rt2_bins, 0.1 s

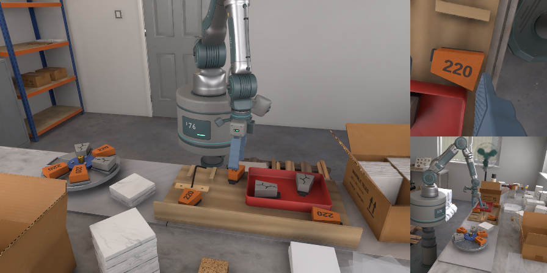R 349 289 872, 0 1 -100, -98 -19 0, 76. Base. Camera 1157 610 1353, -79 -44 -42, -49 87 -1

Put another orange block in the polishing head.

0 128 128 128 128 128 128 40 128 128 128
